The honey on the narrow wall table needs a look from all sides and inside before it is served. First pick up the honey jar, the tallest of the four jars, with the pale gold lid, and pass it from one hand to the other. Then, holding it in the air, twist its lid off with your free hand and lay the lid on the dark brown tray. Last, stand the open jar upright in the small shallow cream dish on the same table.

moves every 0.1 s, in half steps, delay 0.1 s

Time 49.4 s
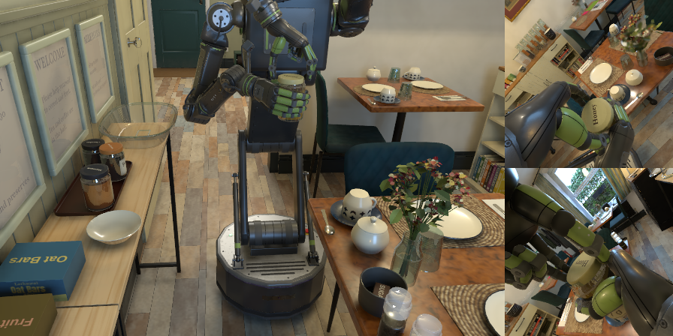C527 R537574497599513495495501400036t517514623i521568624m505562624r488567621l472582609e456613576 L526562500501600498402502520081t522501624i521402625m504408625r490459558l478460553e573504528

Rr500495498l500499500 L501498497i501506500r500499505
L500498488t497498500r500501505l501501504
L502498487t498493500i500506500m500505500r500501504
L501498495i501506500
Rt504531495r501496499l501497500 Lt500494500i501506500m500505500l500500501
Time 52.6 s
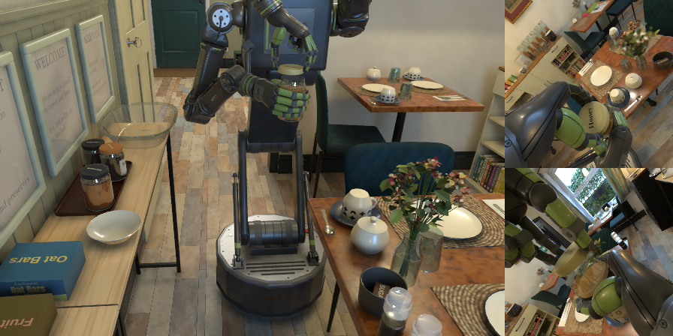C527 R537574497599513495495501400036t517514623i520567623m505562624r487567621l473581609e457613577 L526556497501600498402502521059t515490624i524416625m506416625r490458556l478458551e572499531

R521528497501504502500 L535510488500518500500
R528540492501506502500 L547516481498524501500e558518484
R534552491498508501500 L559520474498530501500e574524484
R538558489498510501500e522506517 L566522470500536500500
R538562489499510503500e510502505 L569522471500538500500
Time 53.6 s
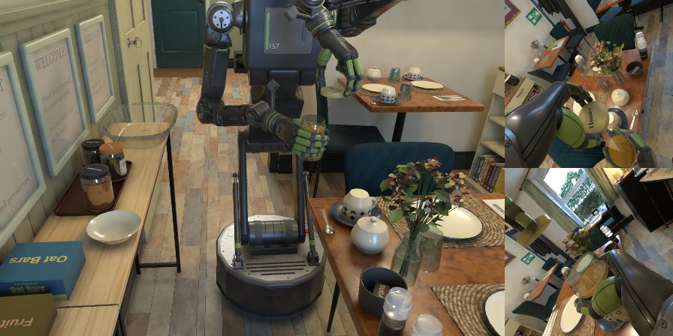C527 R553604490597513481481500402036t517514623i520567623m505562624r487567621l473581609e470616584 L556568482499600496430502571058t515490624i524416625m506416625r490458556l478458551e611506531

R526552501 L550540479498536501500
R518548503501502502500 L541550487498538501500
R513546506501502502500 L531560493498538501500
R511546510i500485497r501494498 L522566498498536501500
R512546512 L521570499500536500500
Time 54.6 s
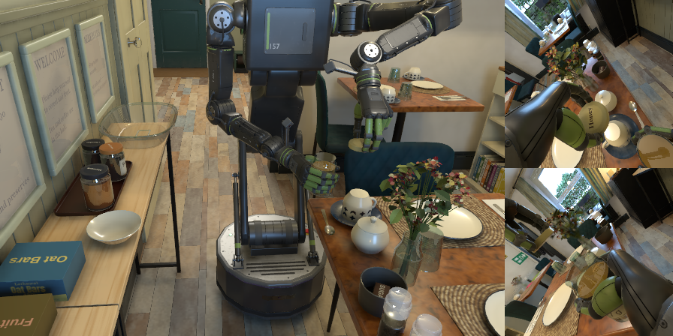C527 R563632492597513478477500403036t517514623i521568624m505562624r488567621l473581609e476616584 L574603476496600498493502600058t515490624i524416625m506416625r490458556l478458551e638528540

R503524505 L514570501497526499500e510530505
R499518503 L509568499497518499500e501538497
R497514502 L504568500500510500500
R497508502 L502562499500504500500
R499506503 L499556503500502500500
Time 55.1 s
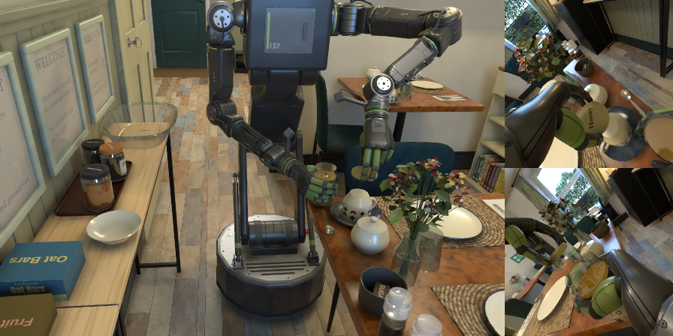C527 R564639492597513478477500403036t517514623i521568624m505562624r488567621l473581609e476616582 L577622476495600498512502599058t515490624i524416625m506416625r490458556l478458551e638538540

R498500501 L499544503
L499532503
L497520502
L498512501
L498506501
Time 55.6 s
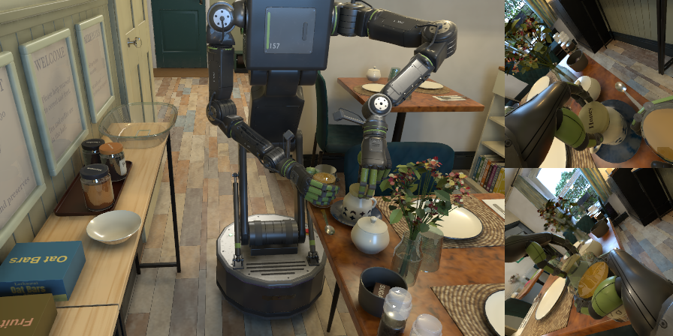C527 R564640492597513478477500403036t517514623i521568624m505562624r488567621l473581609e476616582 L577633476495600498513502599058t515490624i524416625m506416625r490458556l478458551e637544539

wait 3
Rt502530495r500495498
hold
R496496500
hold
hold
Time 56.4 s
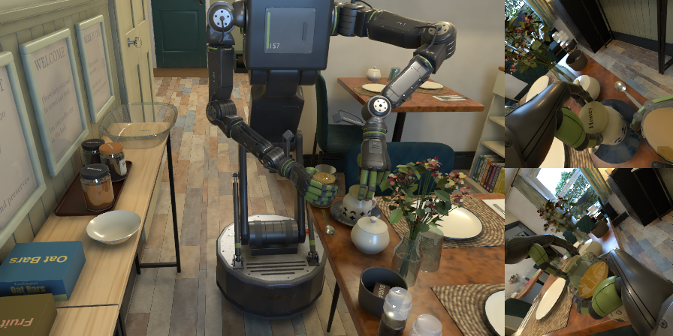C527 R564640492597513478477500403036t517514623i521568624m505562624r487567621l473581609e476616582 L577633476495600498513502599058t515490624i524416625m506416625r490458556l478458551e637544539

hold
R498500501 L499502503
R498502501
hold
Rt501523497i500489498m499500500r500496499 Lt502468494i498518498m501515497r500499500
Rt500508500i500496500m499500500r500499500l500499500 L498504501t501489499i499506500m500505499
Rt500499500i500501500m500501500r500501500l500501500 Lt500501500i500499500m500499500r500501500
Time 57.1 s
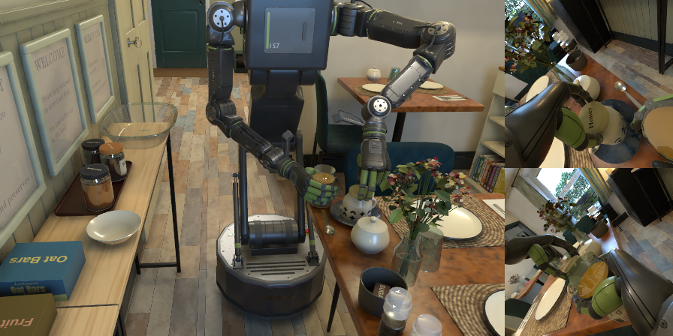C527 R563640492596513477477500403037t517513623i521568624m504562624r487567621l473581609e475616582 L577633475495600498513503599059t515490624i524416625m506416625r490457556l478458551e636544539

Rt500498500i500503500m501503500r500503500l500504500 L499502503t500503500i500497500m499497500r500501500
R501502502t500497500i500504500m501506500r500505500l500506500 Lt500504500i500495500m500495500
Rt499486501i500519501m500520502r500521500l500512498 Lt500517499i500483500m500483500r500500503l501502502
Rt498475499i500535500m500537502r500534500l499516495 Lt500515500i499488501r500501503l500501502
Rt498477498i500539495m500533501r500531500l500514495 Lt500510500i500493500m500492500r500501507l501502506
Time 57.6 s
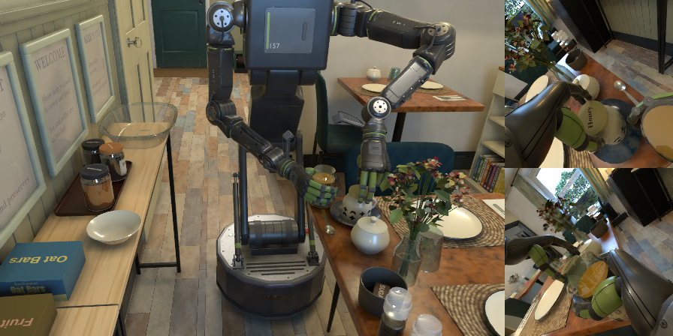C527 R563641492596514478477500403075t517497624i521590626m504583626r487588622l472594607e476616582 L577634476495600498513502599090t515506624i524400626m506401626r490459558l478459553e637545539

Rt498482494i500519497m500524499 Lt500501500l500501503
Rt499492496i500502500r500506500l500505498 Lt500498500i500501499l501502503
Rt499497498 Li500500499r500500502l500501503
Rt501503502i500496502 Lr500500502
Rt501507503 Lm501500500r500500502
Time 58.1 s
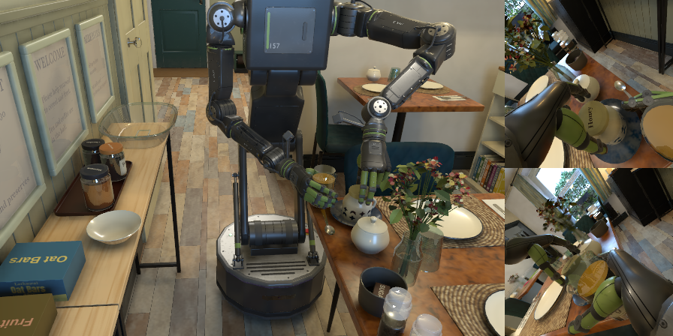C527 R564641492596514478477500403096t515481620i521606624m504606625r487607622l472603603e476616582 L577634476495600498513503599090t515506624i524401625m506400626r490460564l478461558e637545539

Rt501507503 Ll500499501
Rt500506502 Lr500500501
Rt500504502
hold
hold
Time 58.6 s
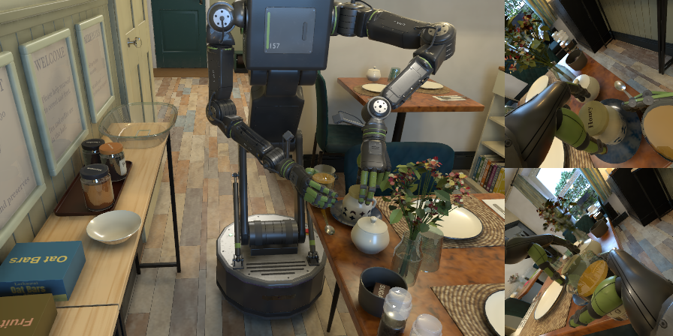C527 R564641492596514477477500403096t515488623i521606624m504606625r487607622l472603603e476616582 L577634476495600498513503599090t515506624i524401625m507400626r490460566l478461559e637545539

hold
hold
Rt500501500
Ri500499500
hold
hold
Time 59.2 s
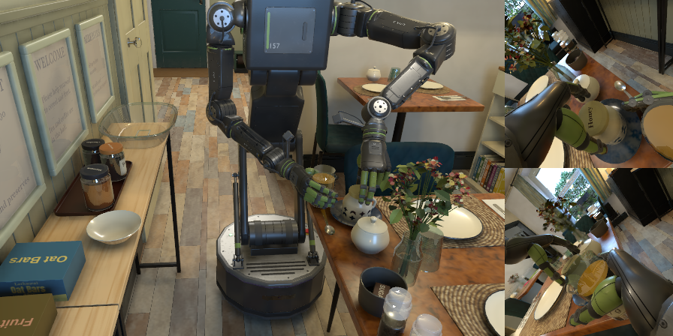C527 R564641492596514477477500403096t515489623i521605624m504606625r487607622l472603603e476616582 L577634476495600498513503599090t515506624i524401625m507400626r490460566l478461559e637545539

Rt500501500
Ri500501500
hold
hold
Rt501501500
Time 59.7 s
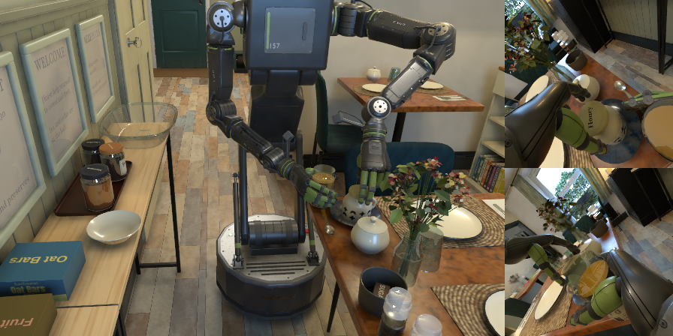C527 R564641492596514477477500403096t515490623i521606624m504606625r487607622l472603603e476616582 L577634476495600498513503599090t515506624i524401625m507400626r490460566l478461559e637545539

Rt501502500
hold
hold
Rt500501500
hold
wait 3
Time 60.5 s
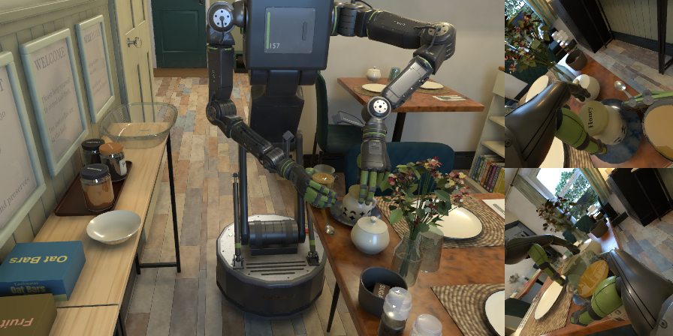C527 R563641492596514477477500403096t516492623i521606624m504606625r487607622l472603603e476616582 L577634476495600498513503599090t515506624i524401625m507400626r490460566l478461559e637545539

hold
hold
hold
hold
Rt501500500
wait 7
Rt499500500
hold
R494496501 L497490502
R490490503 L497482502
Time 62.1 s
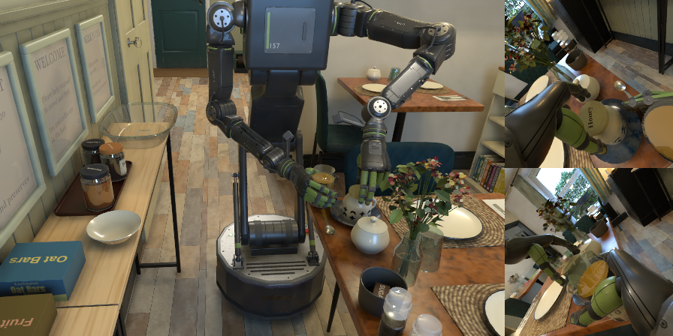C527 R563641492596514477477500403096t515492623i521606624m504606625r487607622l472603603e475616582 L577633476495600498513502599090t515506624i524401625m507400626r490460566l478461559e637544539

R484480505 L499470503
R480470505t500499501 L502456503
R476456507499498503500t500497500 L509446507
R475440505499498505500t500497500 L518440510
R476428507499498505500 L534438514
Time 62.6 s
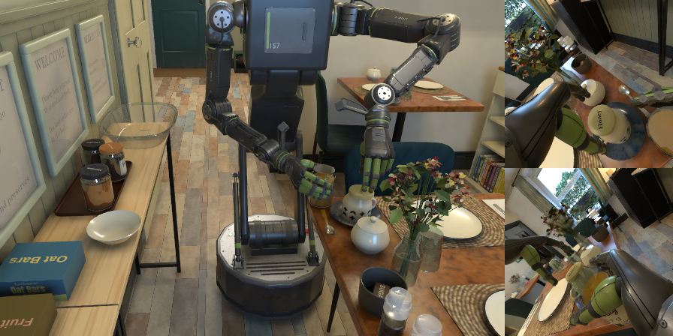C527 R558631493596516478478499402096t515489623i521606624m504606625r487607622l472603603e471616587 L580622477495600498513503599090t515506624i524401625m507400626r490460566l478461559e641537542

R480422505499498505500 L549438520e536452541
R486424504501498509500 L558438523e546464557
R491428501499496514500 L565438526e551480570
R499434498498494520500 L568440527
R504440495498492524500e506500464 L568440527
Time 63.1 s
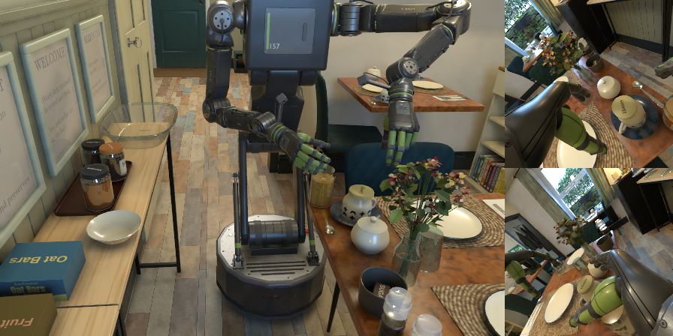C527 R555611494594527481482496402096t515488623i521606624m504606625r487607622l472603603e472616588 L597605482495600498512503599090t515506624i524401625m507400626r490460566l478461559e653528558

R509448495498490527500e497496444 L568446527502496499500e537498573
R512452493496490533500e490492425 L569450529502492499500
R511458491497492534500e488486414 L571458530501488497500
R511464491498492532500e487478408 L571464530502486496500
R511470491498490532500e488470407 L571468530502484496500
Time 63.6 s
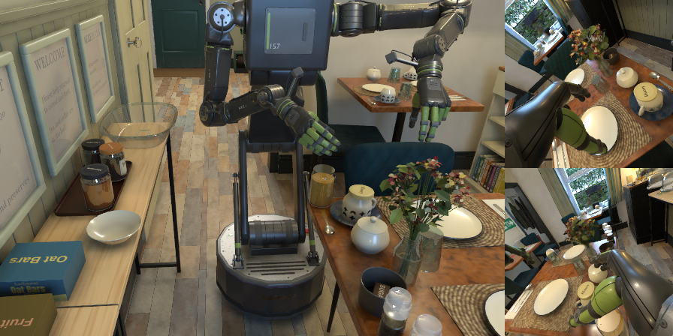C527 R558600492584554488492491401096t515488623i521606624m504606625r487607622l472603603e470613568 L617592490497600498504502600090t515506624i524401625m507400626r490460566l478461559e662528578

R510480489497490534500e489464408 L569470529502484496500
R509490488497490534500e490460410 L559474525502486496500
R508496486498490532500e494456415 L546480519502490496500
R508496486498490532500e499452421 L529486513501492497500
R508498486497490534500e511454433 L514490508
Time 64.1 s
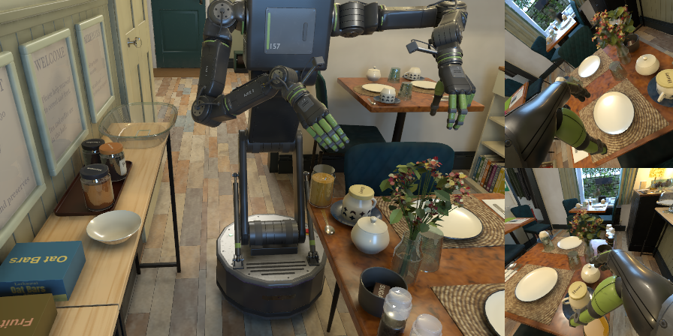C527 R561599488564577493504488401096t515488623i521606624m504606625r487607622l472603603e467602545 L632587495500600499492501600090t515506624i524401625m507400626r490460566l478461559e664531589

R508498486497490534500 L505496504
R509498488498490532500
R511498487498490532500
R511498487496490533500
R513500487496490533500
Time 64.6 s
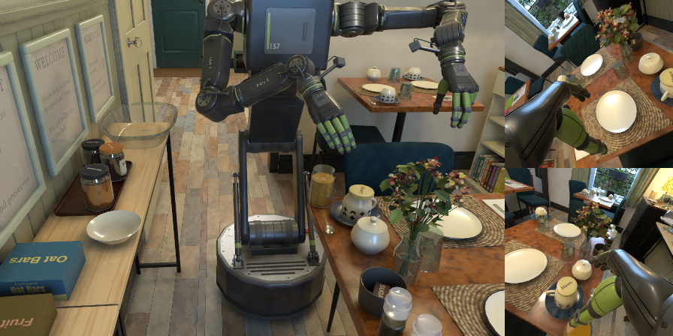C527 R563599484537593496517489402096t515488623i521606624m504606625r487607622l472603603e475592532 L633587495500600499492501600090t515506624i524401625m507400626r490460566l478461559e664531590

R515504486498492532500
R521510485498492532500
R528518485498490532500
R536528483498490532500e557458478
R543534481497492530500e557446475
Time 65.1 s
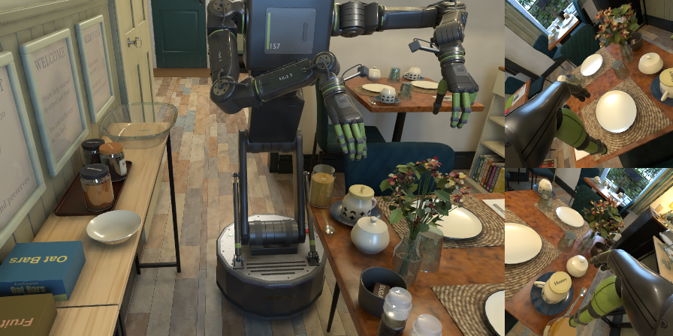C527 R569605479507600497528496404096t515488623i521606624m504606625r487607622l472603603e488581525 L633587495500600499492501600090t515506624i524401625m507400626r490460566l478461559e664531590

R541532483496492528500e558444479
R533528485497494523500e554452489
R523520491498496515500e541464494 L498496504
R513510495498498508500e527478498
R503502498499498503500e514492501
